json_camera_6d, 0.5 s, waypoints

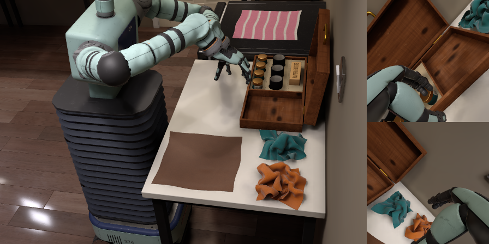R 152 -136 1412, 10 77 63, 97 8 -25, 81, tips 13 -10 103, 18 89 104, 3 90 105. L 207 -192 1752, 11 77 62, -97 -6 24, 39, tips 13 -13 105, 18 -65 105, 3 -65 105. Base. Camera 1087, -10 -77 -62
{"right": {"position": [0.152, -0.136, 1.412], "rotation": [0.241, -0.628, 0.740, 0.966, 0.078, -0.248], "gripper": 0.081, "thumb": [0.013, -0.010, 0.103], "index": [0.018, 0.089, 0.104], "middle": [0.003, 0.090, 0.105]}, "left": {"position": [0.207, -0.192, 1.752], "rotation": [-0.226, 0.630, -0.743, -0.968, -0.063, 0.242], "gripper": 0.039, "thumb": [0.013, -0.013, 0.105], "index": [0.018, -0.065, 0.105], "middle": [0.003, -0.065, 0.105]}, "base": [0.000, 0.000, 0.000]}

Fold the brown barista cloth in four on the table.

{"right": {"position": [0.153, -0.136, 1.412], "rotation": [0.241, -0.627, 0.741, 0.966, 0.078, -0.248], "gripper": 0.081, "thumb": [0.013, -0.010, 0.103], "index": [0.018, 0.089, 0.104], "middle": [0.003, 0.090, 0.105]}, "left": {"position": [0.188, -0.189, 1.748], "rotation": [-0.227, 0.631, -0.742, -0.969, -0.069, 0.237], "gripper": 0.040, "thumb": [0.013, -0.013, 0.105], "index": [0.018, -0.066, 0.105], "middle": [0.003, -0.065, 0.105]}, "base": [0.000, 0.000, 0.000]}
